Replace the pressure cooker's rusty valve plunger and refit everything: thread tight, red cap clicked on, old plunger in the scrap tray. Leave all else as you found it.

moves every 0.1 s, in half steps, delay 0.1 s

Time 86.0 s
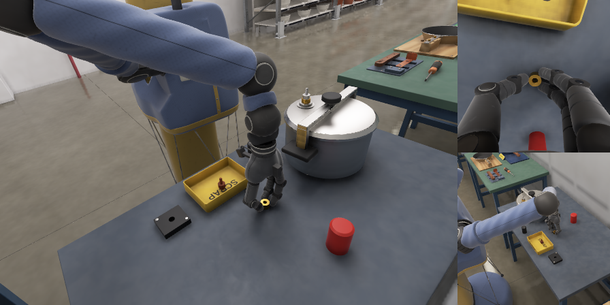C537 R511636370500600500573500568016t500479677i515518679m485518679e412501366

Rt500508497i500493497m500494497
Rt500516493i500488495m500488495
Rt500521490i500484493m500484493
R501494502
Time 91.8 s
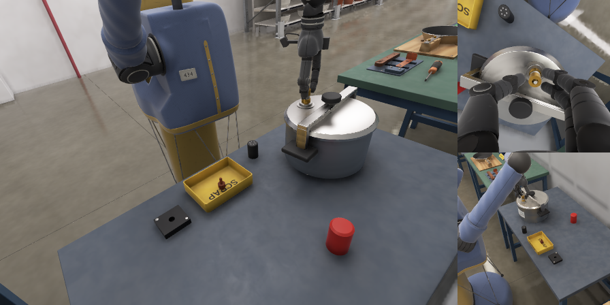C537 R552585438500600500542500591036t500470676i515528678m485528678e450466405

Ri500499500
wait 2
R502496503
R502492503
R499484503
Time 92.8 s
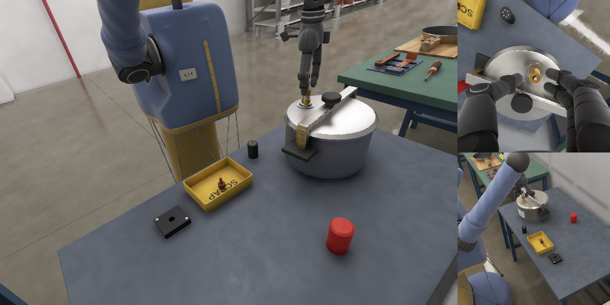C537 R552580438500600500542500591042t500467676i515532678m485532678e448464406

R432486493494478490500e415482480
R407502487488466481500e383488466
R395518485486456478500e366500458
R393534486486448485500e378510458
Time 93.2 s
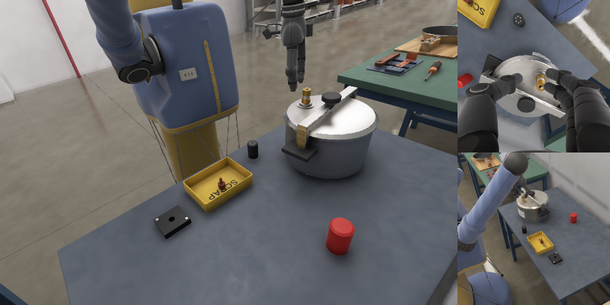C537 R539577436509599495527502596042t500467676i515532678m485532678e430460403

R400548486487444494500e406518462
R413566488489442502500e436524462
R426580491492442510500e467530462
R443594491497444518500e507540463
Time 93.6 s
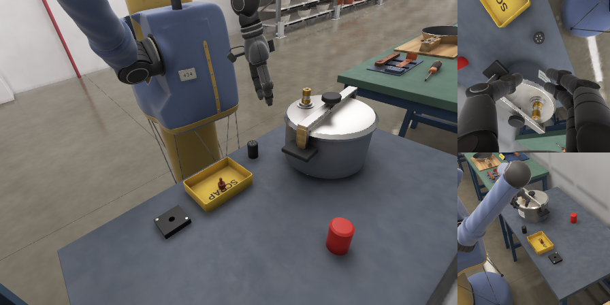C537 R518587432519598492487511599042t500467676i515532678m485532678e409463395

R459600495504450526500e544544464
R477596498507458526500e563544466
R488584500505468520500e566542474
R494562501503480512500e548532480
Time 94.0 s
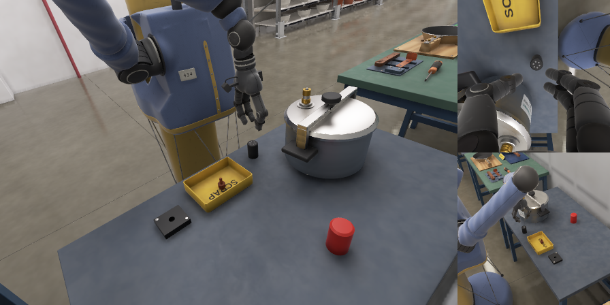C537 R508608430506600498451505587042t500467676i515532678m485532678e416471388

R497538502501488506500e527522486
R498516504
hold
hold
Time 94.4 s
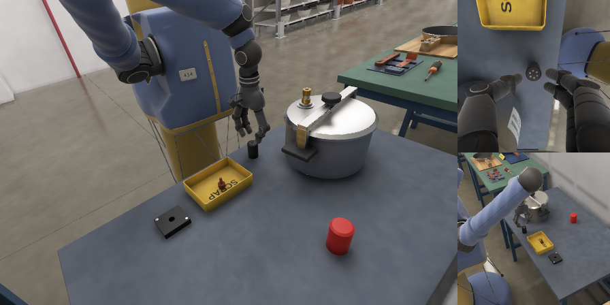C537 R507618430500600500442500581042t500467676i515532678m485532678e424476385

hold
hold
R501498502
R501502502
R501508502
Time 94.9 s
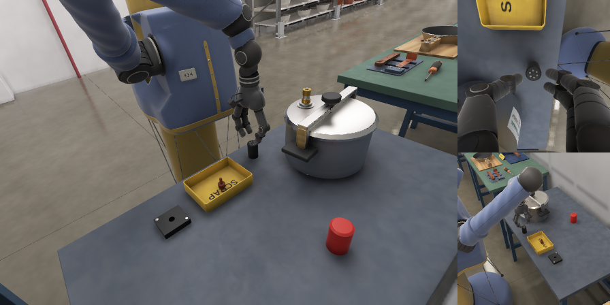C537 R507618430500600500442500581042t500467676i515532678m485532678e424476385

R501520502
R502532499
R502536499
R500534500
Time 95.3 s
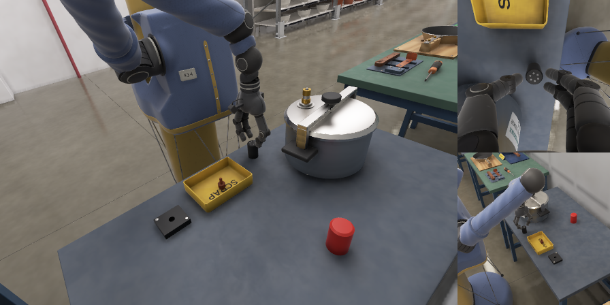C537 R507623430500600500442500581042t500467676i515532678m485532678e426479383

R499526503e513516490
R499520503
R499510503
hold
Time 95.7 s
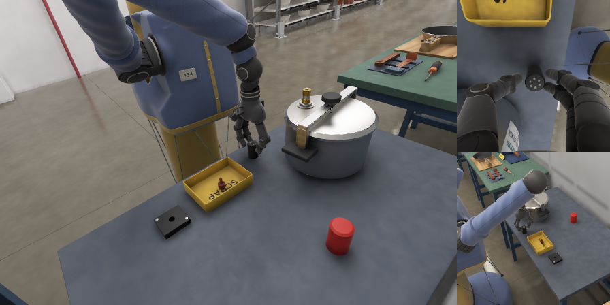C537 R507629430500600500442500581042t500467676i515532678m485532678e430482381

hold
hold
Rt500507500i500493500m500492500
Rt500511500i500489500m500488500
Rt500504500i500497500m500497500
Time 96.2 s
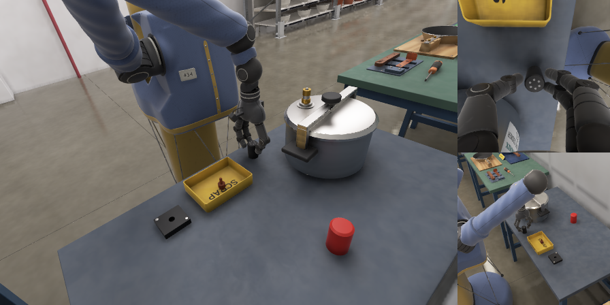C537 R507629430500600500442500581035t500470676i515529678m485528678e430483381

Rt500507498i500495499m500494498
Rt500520492i500486495m500483494
Rt500533484i500475490m500473489
R502492503
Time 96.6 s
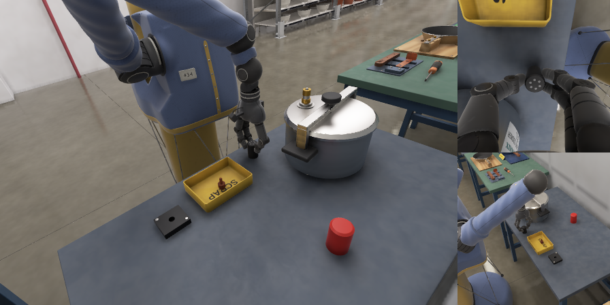C537 R507629430500600500442500581027t500475676i515524677m485525678e430483381

R502480503500498500500t500527488i500479492m500476491
R502458503498486497500t500523491i500481494m500478493
R502432503494468490500m500478492e450458522
R506412506488446481500e429444530
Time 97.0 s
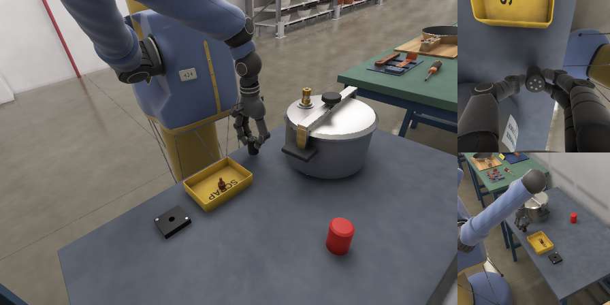C537 R507623430502600499436502577025t500476675i515523677m485525678e427480382

R511400507479428473500t500525489i500480492m500477491e412442533
R518402510471416471500t500529487i500477491m500474490e414452532
R527408509466412476500t500532484i500475489m500471488e426460532
R534412510468410487500t500534484i500473489m500470488e445466529
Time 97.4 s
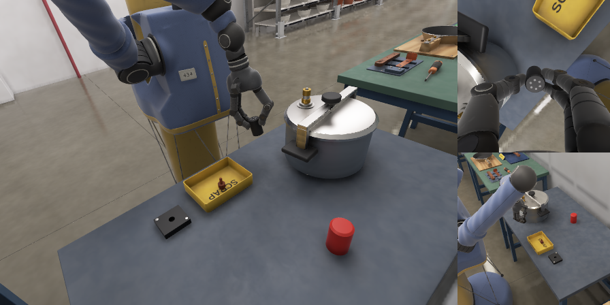C537 R511603431524597489408526531025t500476675i515523677m485525678e411468390

R541418510468408498500t500534483e468468529
R547424511469410507500e488470531
R551430514470410512500e505472535
R557432512473412517500e517472534
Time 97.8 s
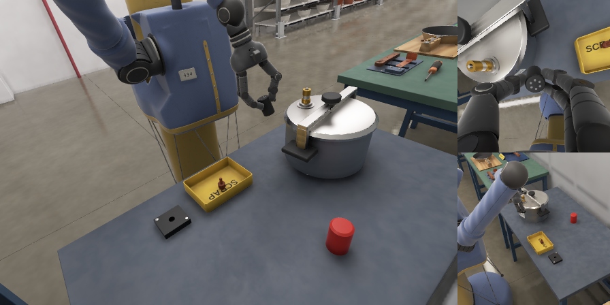C537 R520586433532594486411525462025t500476675i515523677m485525678e405460397

R562436513479414523500e536472536
R568440515485414528500e557472543
R573448516493418535500e582474548
R578452516500424538500e602476559
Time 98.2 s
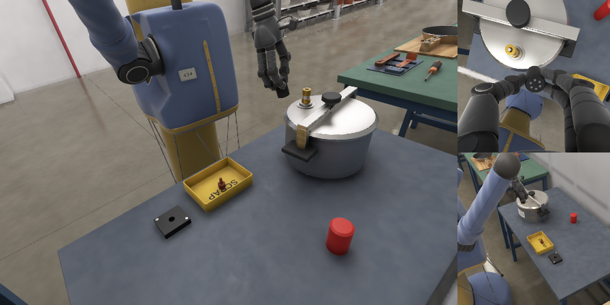C537 R533573435522597491450503413025t500476675i515523677m485525678e413453407

R582458515504430533500e609480567
R580464516507438526500e607484570
R562476513505456516500
R541488510501476506500
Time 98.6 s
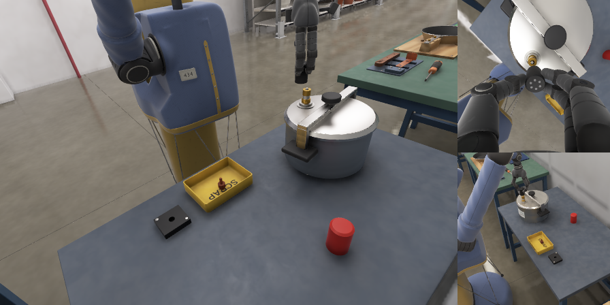C537 R549566438501600500496500400025t500476675i515523677m485525678e435448421

R519494505500488500500
R505498504t500530486i500476491m500473489
Rt500525490i500481493m500477491
Rt500523491i500482494m500478492
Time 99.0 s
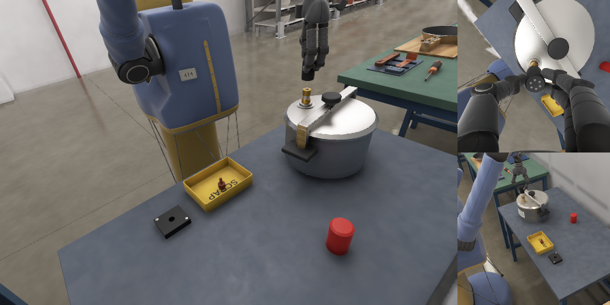C537 R553565439500600500504500400025t500476675i515523677m485525678e441448426

hold
R503508505497500499500
R503518505496500500500
R503530505494500501500
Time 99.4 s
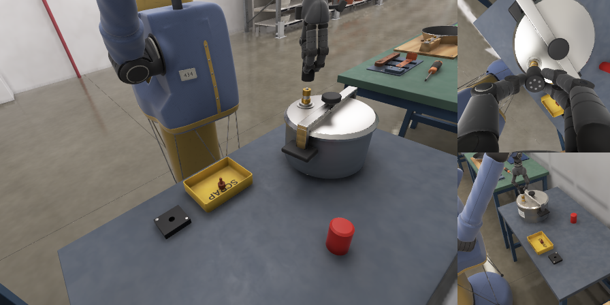C537 R553566439501600499504499400025t500476675i515523677m485525678e442448426

R503536505
R500536504496500500500
R499530503
R499526503
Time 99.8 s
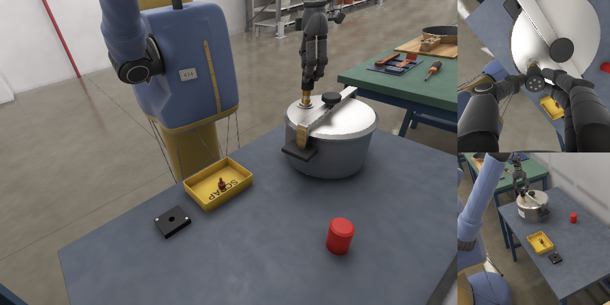C537 R553574439500600496504496400025t500476675i515523677m485525678e446449425

R499526503
R499528503
R502528503
R502524503
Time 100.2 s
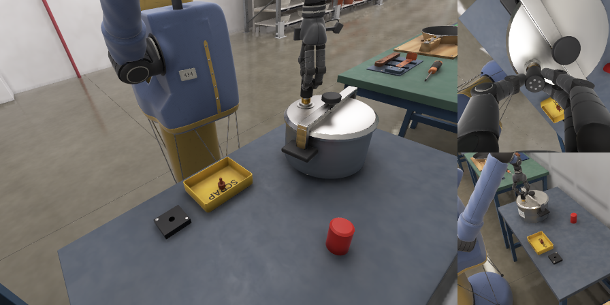C537 R553580439500600496504496400025t500476675i515523677m485525678e448452423

R499520503
R499512503
Rt500525489i500480492m500477491
Rt500529487i500477491m500474490
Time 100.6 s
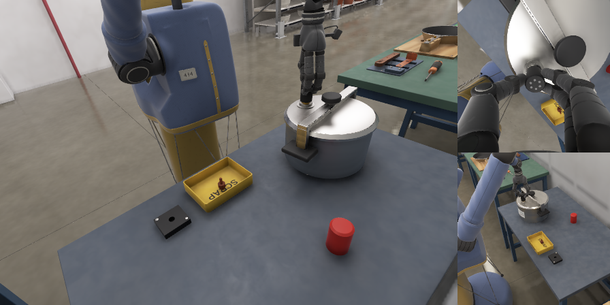C537 R553583440500600496504496400025t500476675i515523677m485525678e450453422

Rt500532485i500475490m500471488
R501504502500502500500t500533483i500474489m500470487
R501504502504514500500t500533484
R501504502507530500500
R503504501506558499500
R504504502502586499500e506530461
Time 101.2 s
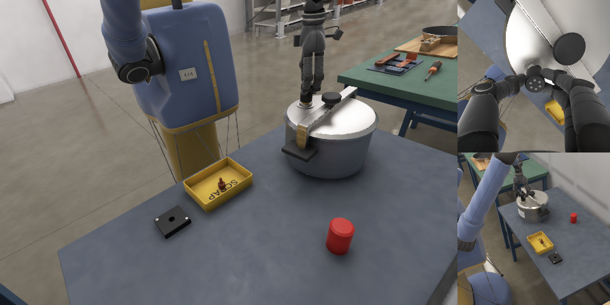C537 R553583439500600499494499400025t500476675i515523677m485524677e449455418

R504504502500600500500
R506504501500604500500
R504504500502606499500e507536458
R502504499502604499500
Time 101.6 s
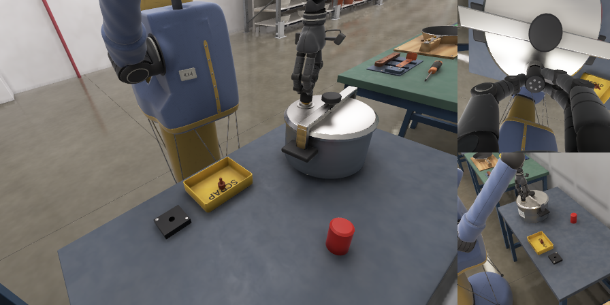C537 R553583439500600499432499427025t500476675i515523677m485524677e450461411

R502504499500604500500
R502504499500604500500
R502504499500604500500e505534466
R500504500500602500500
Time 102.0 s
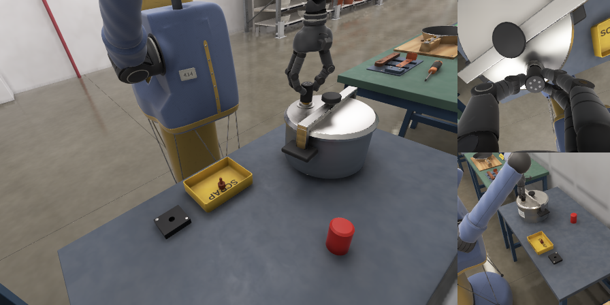C537 R553583438500600500400500493025t500476675i515523677m485524677e451468404

R500504500499600498500
R500504500499600498500e505532471
R498504501499602498500
R498504501498600501500
